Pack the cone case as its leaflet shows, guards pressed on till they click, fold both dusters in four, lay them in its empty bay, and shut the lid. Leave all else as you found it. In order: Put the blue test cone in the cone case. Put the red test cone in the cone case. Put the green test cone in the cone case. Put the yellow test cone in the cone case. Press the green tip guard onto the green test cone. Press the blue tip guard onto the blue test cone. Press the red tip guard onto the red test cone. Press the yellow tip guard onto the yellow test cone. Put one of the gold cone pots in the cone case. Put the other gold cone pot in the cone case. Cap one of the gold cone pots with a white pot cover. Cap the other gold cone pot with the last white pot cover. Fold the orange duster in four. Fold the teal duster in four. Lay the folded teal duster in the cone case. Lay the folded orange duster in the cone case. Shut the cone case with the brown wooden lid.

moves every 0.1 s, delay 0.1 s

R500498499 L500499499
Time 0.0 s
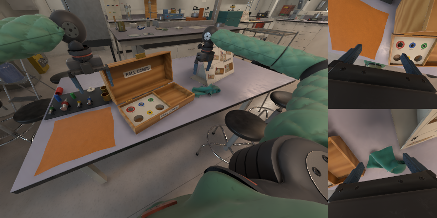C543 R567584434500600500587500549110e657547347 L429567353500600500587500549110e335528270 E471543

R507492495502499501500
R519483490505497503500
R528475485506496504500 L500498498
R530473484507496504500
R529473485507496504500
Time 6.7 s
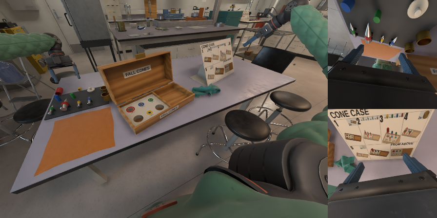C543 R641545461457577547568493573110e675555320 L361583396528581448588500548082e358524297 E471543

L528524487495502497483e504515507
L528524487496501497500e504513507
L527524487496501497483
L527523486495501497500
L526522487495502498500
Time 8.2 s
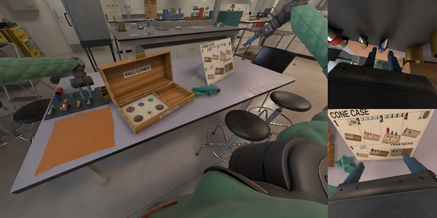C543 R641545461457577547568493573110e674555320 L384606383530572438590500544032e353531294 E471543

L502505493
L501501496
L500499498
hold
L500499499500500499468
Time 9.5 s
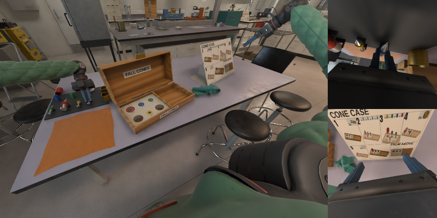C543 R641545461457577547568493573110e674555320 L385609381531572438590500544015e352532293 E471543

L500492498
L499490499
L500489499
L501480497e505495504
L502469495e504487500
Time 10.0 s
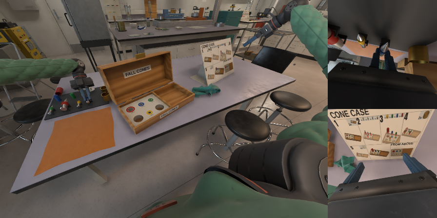C543 R641545461457577547568493573110e675555320 L385604380531572438590500544015e352530292 E471543

L503463493e503484499
L503465493e503486498
L501477495
hold
R499498499
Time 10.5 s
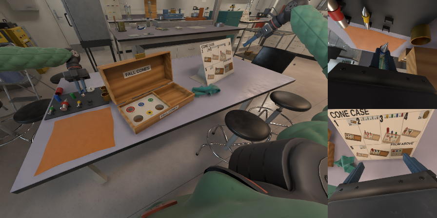C543 R641545461457577547568493573110e674555320 L386591378530572438590500544015e351522290 E471543

hold
L500498498501500500500
L504497492504500502500
L508496485508499504500
L512494477512499506500
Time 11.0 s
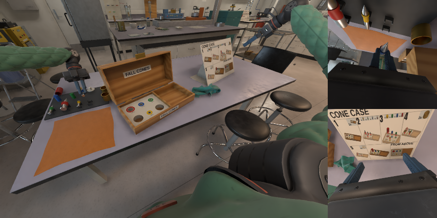C543 R641545461457577547568493573110e675555320 L388591376529576442590500544015e348520285 E471543

L514494473515498507500e483479470
L516494471517498508500e485475468
L517494471517498508500e486477468
L517493472516499508500e488480470
L517492472516499508500e490481471
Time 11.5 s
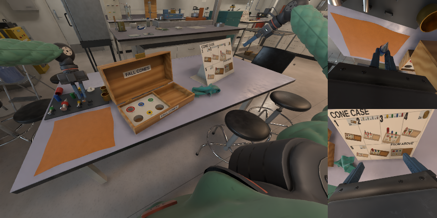C543 R641545461457577547568493573110e674555321 L396589362517592466589500546015e339507267 E471543

L518493474516498508500e493481473
L520493476516498508500e496481477
L526493480517499508500e501480484
L531494484516499508500e506479492
L538495489516499508500e514477503
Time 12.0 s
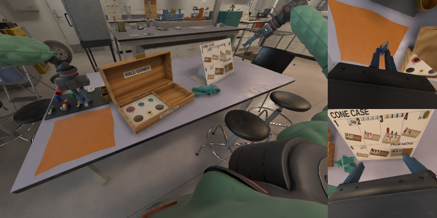C543 R641545461457577547568493573110e674555321 L408586352503600495587500549015e338495254 E471543

L543495495516500508500
L547496499516500508500
L548496501515500508500
L548496503514500508500e538474532
L548496505514500508500e543474535
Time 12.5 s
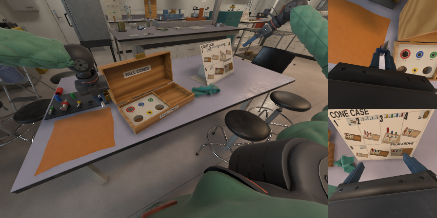C543 R641545461457577547568493573110e674555321 L431585352488597521587500549015e350482263 E471543

L549497509513500507500e546477538
L547497513512500506500e547484539
L546498518511500505500e549489541
L543499521509500504500e547494539
L537499520507501503500e542497534
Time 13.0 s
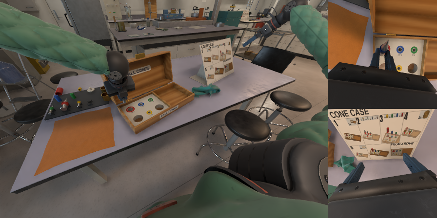C543 R640545461457577547568493573110e674555321 L455584360478589540587500549015e374473281 E471543

L528499516505501502500e533500527
L515498508503500501500
L505498502
L499498499501500500500
hold
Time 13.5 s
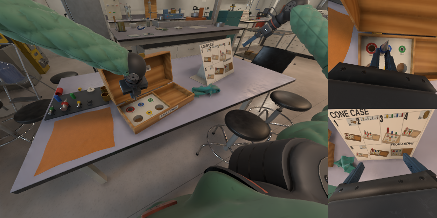C543 R640545461458577547568493573110e674555321 L463585365476587544587499549015e382472286 E471543

hold
R490500491500496501500
R478501481500492502500
R467501471500489503500e503510491
R460501465501487504500e505509490
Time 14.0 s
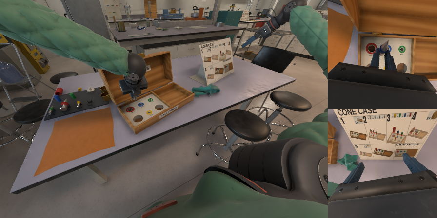C543 R633546455452577543561495579110e675557318 L463585365476587544587500549015e382472286 E471543

R457502463501485505500e505509488
R457504463500485505500e505506488
R457503463500485505500e503507492
R458504463500484505500
R458503464500484505500
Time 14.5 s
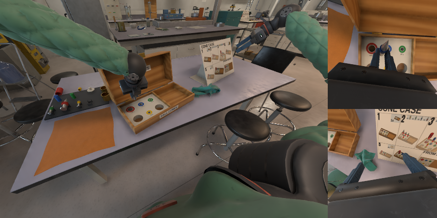C543 R611549436437572529539498592110e678562311 L463585365476586544587500549015e382472287 E471543

R457505464500485505500
R455505466500486506500
R455507469500486506500e500505499
R453509470500486506500
R453510472500486506500
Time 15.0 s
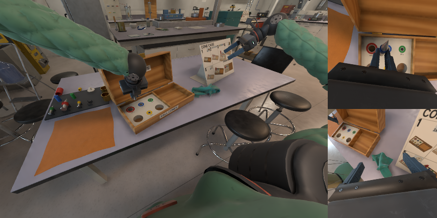C543 R589553420425565512516500599110e679565308 L463585365476586544587500549015e382472287 E471543

R452511474499487506500
R453512476499488506500
R452513477499488506500e495497513
R456512479500489506500
R471507486500493504500
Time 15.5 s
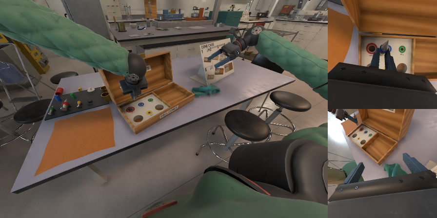C543 R565560408418558494494502600110e678564311 L463585365476587544587500549015e382472287 E471543

R489502493500497502500
hold
hold
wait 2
R499498499
R499497498
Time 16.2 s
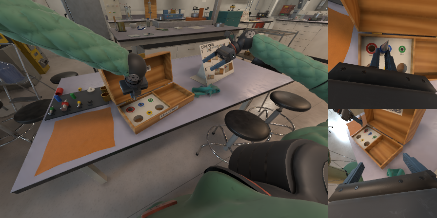C543 R563561407418556492491502600110e678563312 L463585365476587544587500549015e382472287 E471543

R499496498
R499497498
hold
hold
R481504491500495502500 L501501501503500501500
R462510482500491504500 L503503504505500503500
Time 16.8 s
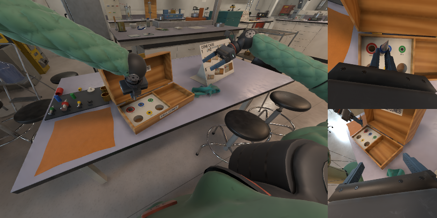C543 R562561407417556492491502600110e678563312 L463585365476586544587499549015e382472287 E471543

R451514478500489506500 L505506507508500505500
R452514479500489506500 L505508509509500505500
R454515480499489506500 L506508508510500505500
R452515481499489506500 L506508508510500505500
R454516484499491506500 L505509507509500505500e525505517
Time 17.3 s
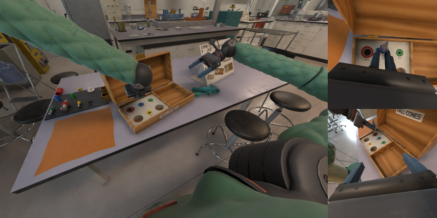C543 R538569396416547475472501596110e673557323 L466589370469577556587500549015e392472294 E471543

R454516485499491506500 L504510506507500504500e522507516
R454518486498492505500 L503511504505500503500e517510516
R454517488498492505500 L501512503e509512514
R460516490498493504500 L500512502e505512512
R469512492499495504500 L500509501e503510510
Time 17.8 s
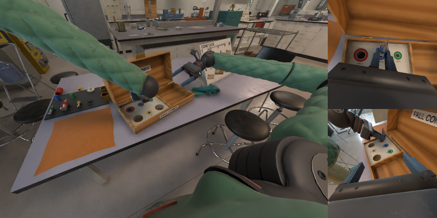C543 R514578390417538460457500590110e662551340 L467595373465570562587500549015e399475299 E471543

R484505495
hold
R500497498500500500500 L500498498
hold
hold
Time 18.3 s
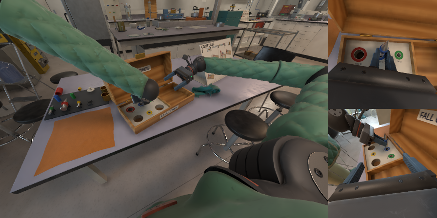C543 R509581388417536457454500589110e660550343 L468597373465570562587500549015e399476300 E471543

hold
L500500499501500500500
L500502499502500501500
L500503498502500501500
L500503498502500501500
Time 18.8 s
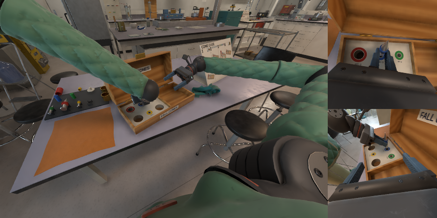C543 R509581388417536457454500589110e660550343 L468598373465569563587500549015e400476301 E471543

L499503499502500501500
L499504499502500502500
hold
hold
L500498498
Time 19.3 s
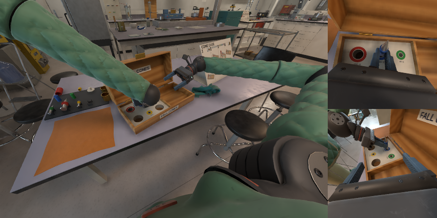C543 R509581388417536457454500589110e660550343 L467600373463566565587501549015e402478303 E471543

L500498498
hold
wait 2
L501498498
hold
L500499498
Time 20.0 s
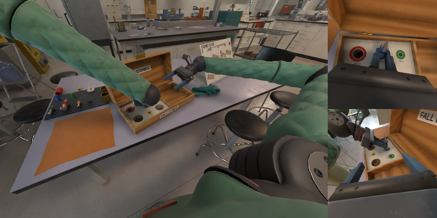C543 R509581388417536457454500589110e660550343 L468600373463566565587501549015e402478303 E471543

hold
L500501499
L500501499
L500501498
L499500498
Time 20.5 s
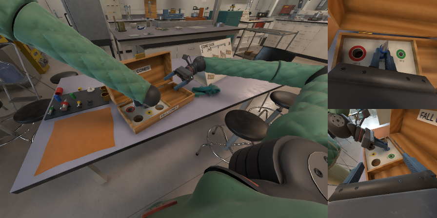C543 R509581388417536457454500589110e660550343 L468601373463566565587501549015e402478303 E471543

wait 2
L500498499
hold
L500499499
L500501499
L500502499e504504505
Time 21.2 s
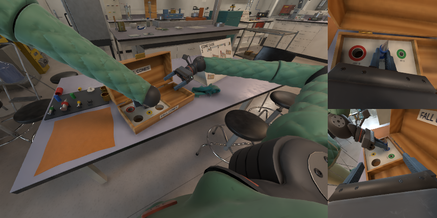C543 R509581388417536457454500589110e660550343 L468602373463566565587501549015e402479304 E471543

L500502499e504505505
L500501498e503505504
L499502498e502506505
hold
hold
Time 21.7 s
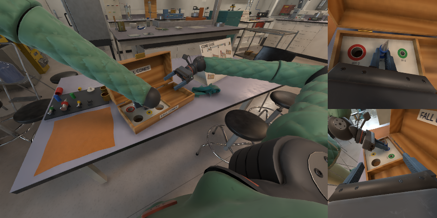C543 R509581388417536457454500589110e660550343 L468604373463566565587501549015e403479304 E471543

hold
hold
L500499499500500500523
hold
hold
hold
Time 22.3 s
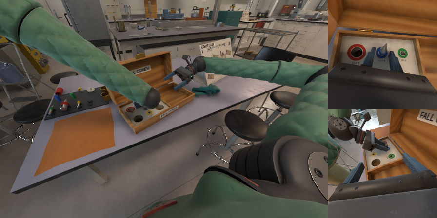C543 R509581388417536457454500589110e660550343 L468604373463567565587501549038e403480305 E471543

hold
hold
hold
L503487493
L505475486500500499503e499487490
L498466478497500498500e486479478
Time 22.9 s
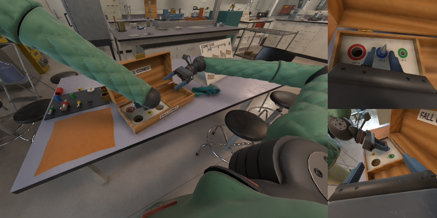C543 R509581388417536457454500589110e660550343 L469601371463567565587501549038e402476302 E471543

L486466473493500496507e470480469
L470471472488500493500e451485461
L460478473485500491503e442493457
L455482475483500490500e438501455
L454485477483500490500e441507456
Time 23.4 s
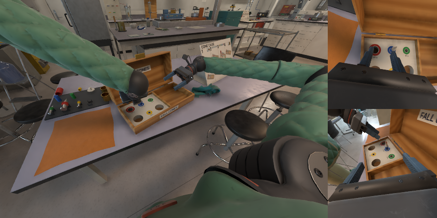C543 R509581388417536457454500589110e660550343 L457587358471580552587500549048e378469280 E471543

L452487481483500491500
L450490485483500491500
R500499499 L449495490484500491500
L446496494484500491503e456529471
L447498496484500492500e464528476
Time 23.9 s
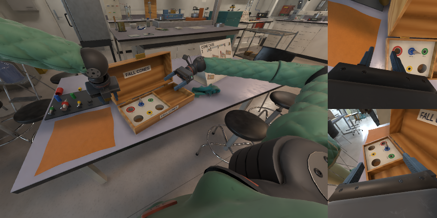C543 R509581389417536457454500589110e660550343 L432583351486595527588499548048e351478259 E471543

L448498497484500492500e470528481
L448499498484500492500e472530485
L448499500485500492500e477529491
L450501503484500492500e483527499
L451502506483500492500e488527507
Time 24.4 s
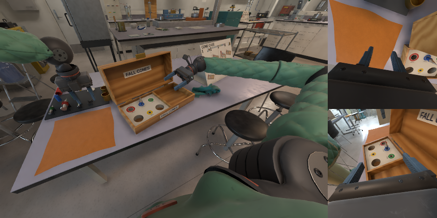C543 R509581389417536457454500589110e661550343 L406582351501600499588499548051e338492249 E471543

L453503510483501492500e493526515
L455504512483501491500e498525522
L458505513482501491500
L461505515483502492500
L461505516483502492500
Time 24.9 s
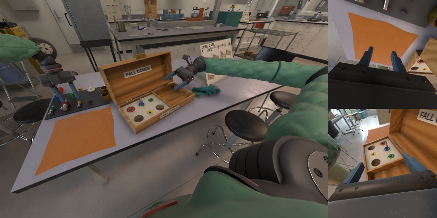C543 R510581388417536457454500589110e661550343 L383585356517593468588500547051e336504258 E471543

L461505516483502492500e512526540
L461507517483502492500e516527543
L461510518484502493500e518532546
L464519518487501494500e518537545
L469528517490501496500e519539543
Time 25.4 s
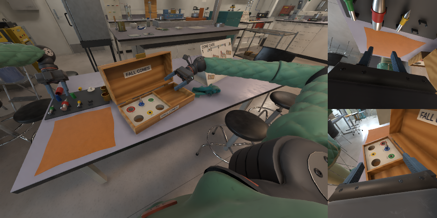C543 R510581388417536457454500589110e661550343 L362589366529577442590499544051e342517275 E471543

L479532514494501498500e517536536
L488529511
L494517505
hold
hold
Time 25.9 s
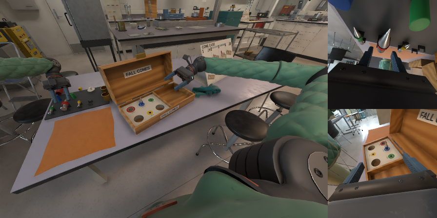C543 R510581388417536457454500589110e661550342 L354602372531571437590499543051e345527284 E471543

hold
L501503496501500501497
L503506492500500500494
L504508490500500500500
L504507490500500500497
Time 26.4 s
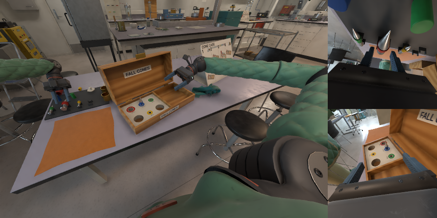C543 R510581388417536457454500589110e661550342 L355604370530571437590500543045e344528282 E471543

L504507490
L503507490
L502504493
hold
hold
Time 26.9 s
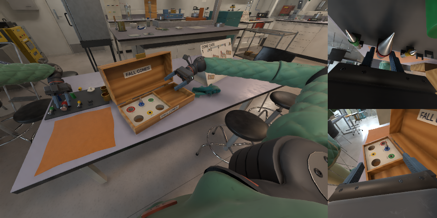C543 R510581388417536457454500589110e661550342 L357608366530571437590500543042e342528280 E471543

L500499499501500500460
L500499499501500500460
L499499499500500500460
L500498499500500500460
hold
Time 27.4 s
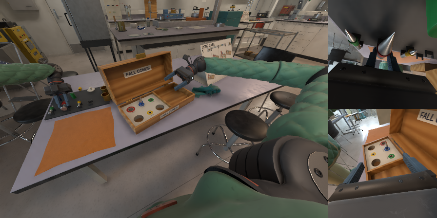C543 R510581388417536457454500589110e661550342 L357608367530572437590500543028e342528280 E471543

hold
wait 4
L500495498e506501509
L499492498
L499489499
L500488499
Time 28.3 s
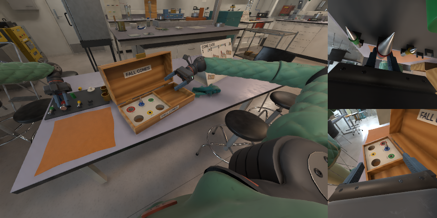C543 R510581388417536457454500589110e661550342 L357606366530572437590500543028e342526279 E471543

L501479497
L503470495
L511463491504500502500e500480493
L520463487507499504500e497473484
L530471484512499506500e494472477
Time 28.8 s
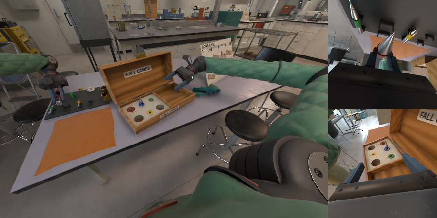C543 R510581388417536457454500589110e661550342 L361592363528575441590501543028e340516272 E471543

L537482484515498507500e492476474
L540491484517498508500e493479475
L540493484518498508500e494480476
L540494484518498509500e496481478
L541493484518498509500e498482481
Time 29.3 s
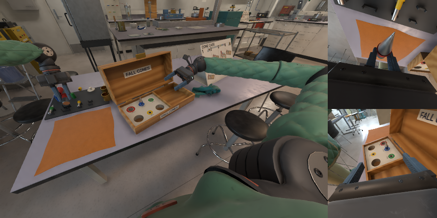C543 R510581388417536457454500589110e661550343 L381587356517593466589501546028e336503257 E471543

L541493485517499508500e501482485
L542494486517499508500e504481489
L541494489517499508500e507480494
L542494490518499509500e511479499
L543495493518499509500e515478505
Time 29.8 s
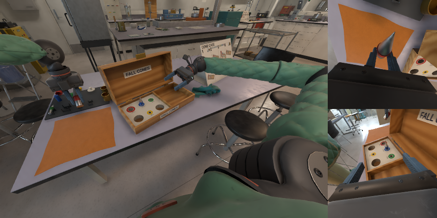C543 R510581388417536457454500589110e661550343 L403585350501600496588501548028e338492250 E471543

L545496495517499509500e520476511
L546496497517500508500e526474518
L546497499517500508500
L547497500518500509500
L546498501517500509500
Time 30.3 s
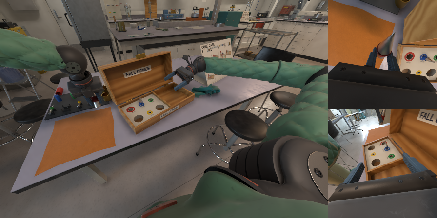C543 R509581389417536457454500589110e661550343 L426585350485595526587500549028e351478257 E471543

L544498504517500509500e544478535
L541500508517500509500e547481538
L538504512518501509500e549488543
L534508517517501509500e548497547
L531515520516500509500e548507552
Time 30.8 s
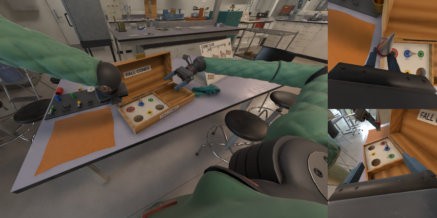C543 R509581388417536457454500589110e660550343 L447587355471580552587500549028e374468276 E471543

L527521521514500508500e545516552
L517526516510500505500e532521543
L507526509e515522530
L500516502e505517517
Le502509509
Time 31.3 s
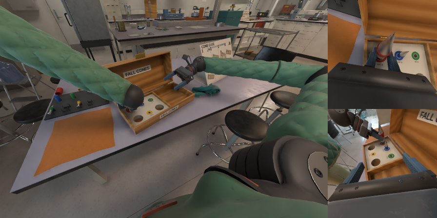C543 R509581388417536457454500589110e660550343 L454599362465570563587500549028e386476293 E471543

hold
L500498499
hold
L499500499
L499501499
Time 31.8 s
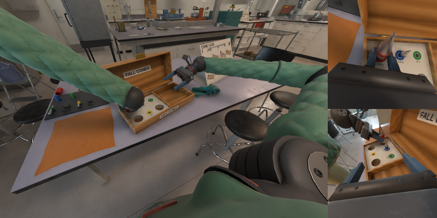C543 R509581388417536457454500589110e660550343 L454600363465570563587500549028e386476293 E471543

L499502498
L499502498
hold
hold
hold
